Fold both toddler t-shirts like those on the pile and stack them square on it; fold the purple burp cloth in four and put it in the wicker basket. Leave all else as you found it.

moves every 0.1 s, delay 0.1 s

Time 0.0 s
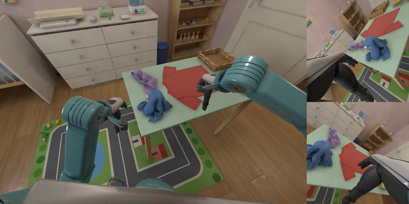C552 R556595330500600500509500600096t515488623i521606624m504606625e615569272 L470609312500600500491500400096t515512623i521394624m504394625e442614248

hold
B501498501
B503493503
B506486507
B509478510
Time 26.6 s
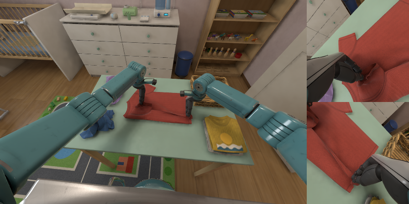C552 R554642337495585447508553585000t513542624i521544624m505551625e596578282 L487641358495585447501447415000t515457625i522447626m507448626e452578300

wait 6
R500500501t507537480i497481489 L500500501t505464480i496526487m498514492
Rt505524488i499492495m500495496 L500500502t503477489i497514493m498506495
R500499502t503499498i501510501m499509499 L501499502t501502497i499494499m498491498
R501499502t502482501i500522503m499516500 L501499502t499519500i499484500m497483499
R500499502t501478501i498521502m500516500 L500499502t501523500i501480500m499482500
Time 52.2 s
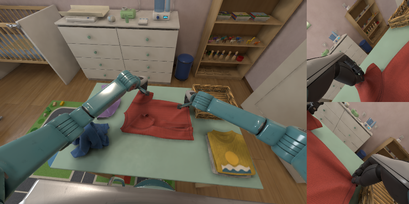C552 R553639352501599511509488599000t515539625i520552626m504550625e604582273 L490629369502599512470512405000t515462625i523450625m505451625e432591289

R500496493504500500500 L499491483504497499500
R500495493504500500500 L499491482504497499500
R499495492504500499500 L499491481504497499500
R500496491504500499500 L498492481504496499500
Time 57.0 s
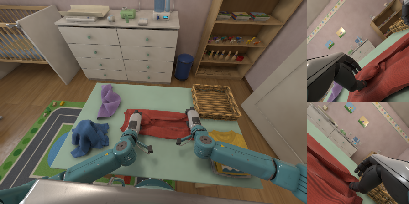C552 R552641331505587550508450586031t515524624i521570625m504570625e610593251 L486639324504587550499550413033t515478625i521429625m504429625e418609246

R500499499 L500499499
hold
hold
hold
R500495500499499500500t500499500i500501500m500501500 L500494501499501500500
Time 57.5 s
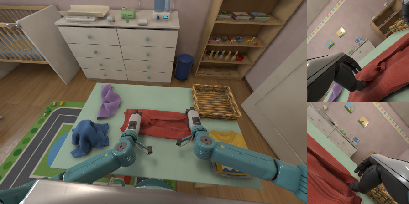C552 R552641330505587550508450586031t515524624i521570625m504570625e611593251 L486639324504587550499550413034t515478625i521429625m504429625e417609245

R499488499498498499500 L500488501498502501500
R498481498496497499500 L500482502497503502500
R496479498495496498500e509487509 L500479502496504502500
R494484497495493498500 L500485503495507503500
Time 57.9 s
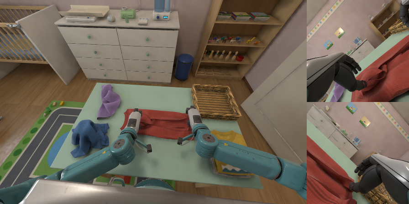C552 R551636329504588547505453588033t515523624i521571625m504571625e612591252 L486634324504588547496548412034t515478625i521429625m504429625e417608247

R491493496495490498500 L500494504495510504500
R487498495495488497500 L499498505496512503500
R484500495496487497500 L497499506497513503500e480485517
R479499495496487498500 L496500507497513503500
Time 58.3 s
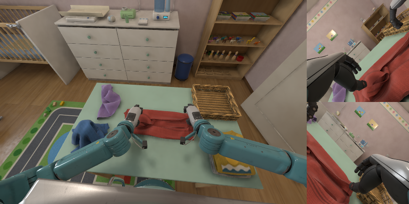C552 R547632328502591541491459591033t515523624i521571625m504571625e615586255 L486630326506591541482541411034t515478625i521429625m504429625e412605253

R476500495496487498500 L496500508496514503500
R472500495496487497500 L495501508496514503500
R470500495496487497500 L494501509497513503500
R467499495496487498500e487498519 L493501510497513503500
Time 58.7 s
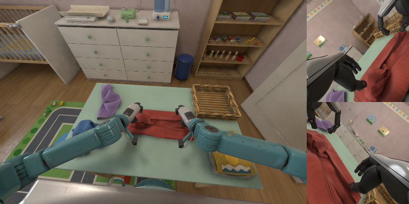C552 R537632325498593535472465590033t515523624i521571625m504571625e613586259 L484630329509593534462535415034t515478625i521429625m504429625e403598260

R465500495496487498500e484498521 L493500510496513503500
R463500495496487497500e481499521 L492500510496513504500
R462500495496487497500e478500521 L492501511497513504500
R461500495496487498500e476499522 L492501511497513503500
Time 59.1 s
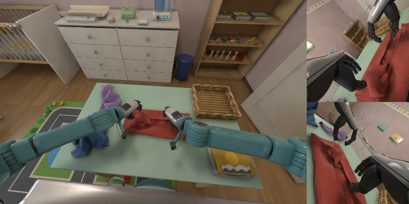C552 R522632323496595529454472584033t515523624i521571625m504571625e606585268 L481631333510596528444529422034t515478625i521429625m504429625e397589267

R460500495496487498500e475498522 L492501511496513503500
R460500495496487498500e473496521 L492501511496513503500
R460500495496487498500e471495520 L492501510496513503500
R462501495496487497500e471494519 L492501510496513503500
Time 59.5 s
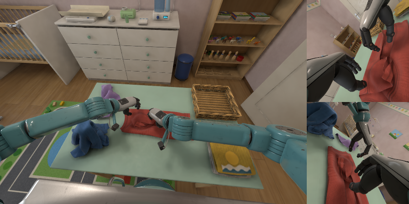C552 R505632320494597523437479575033t515523624i521571625m504571625e595584277 L478631337510597521429522434034t515478625i521429625m504429625e394579274

R462501496496487497500e470492519 L492502510496514503500
R464500497496488498500e470490517 L492502510497514503500
R465500497496488498500 L492502509497513503500
R467501496496487498500 L494502508496513503500
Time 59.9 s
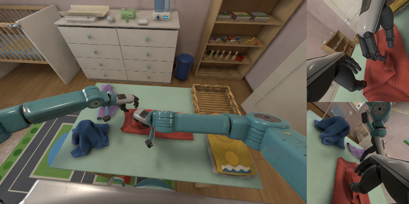C552 R488633318494599516423486563033t515523624i521571625m504571625e582581285 L474632341509599514416515448034t515478625i521429625m504429625e393571281

R470501497496487498500 L494503508496513504500
R473501498496487498500 L495503507497513504500
R476501498496487497500 L496503506497513503500
R480501498496487497500 L496503505496513503500
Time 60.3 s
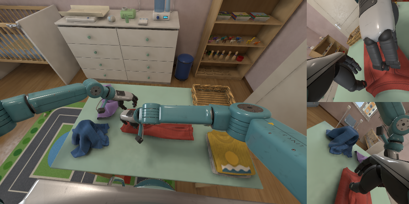C552 R475634317496600509412492547033t515523624i521571625m504571625e570576290 L471634345506600508407508465034t515478625i521429625m504429625e396568287

R484501499496487498500 L497503504496514503500
R488501500496487498500 L499503504497514504500
R492503500496488498500e486501499 L499504503497512504500
R496509500498493499500e491513493 L499509501498508502500
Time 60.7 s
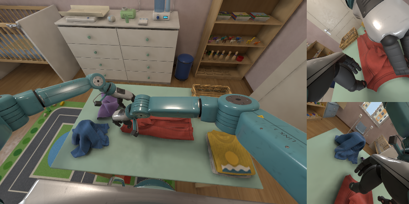C552 R468634316499600502404498530033t515523624i521571625m504571625e560571293 L470635346502600502401502484034t515478625i521429625m504429625e402569291

R499515499499497499500e495518491 L500514500
R500516499e497514492 L501514499
R501514500500500500500 L500511500
R500508501 L499506501
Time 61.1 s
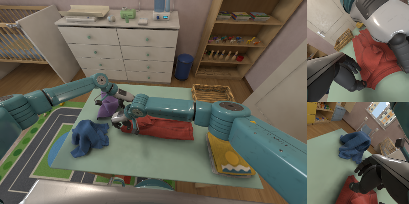C552 R467639316500600500403501523033t515523624i521571625m504571625e557576290 L470639346500600500400500491034t515478625i521429625m504429625e406571292

R500503500
hold
hold
R500501500 L500501499
R500502500 L500503499
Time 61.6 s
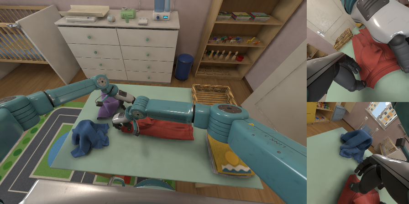C552 R467641316500600500403500523033t515523624i521571625m504571625e557578290 L470641347500600500400500491034t515478625i521429625m504429625e406571292

R500504500 L500505499
R501505501 L500506499
R501507501 L500506499
R501507501 L500507499
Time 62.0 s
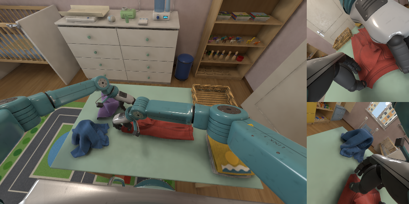C552 R467643316500600500403500523033t515523624i521571625m504571625e557578289 L470643346500600500400500491034t515478625i521429625m504429625e407572292

R501507500 L500507499500501500500
R501506500 L500506499
R500505501 L500505499
R500503501 L500504499500500501500
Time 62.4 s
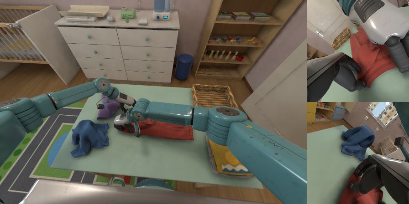C552 R468646316500600500403500523033t515523624i521571625m504571625e556579288 L470646346500600500400500492034t515478625i521429625m504429625e408574292

hold
hold
Rt500502500i500497500m500498500 Lt500494499i500502500m500502500
Rt500505500i500495500m500496500 Lt500492499i500504500m500504500
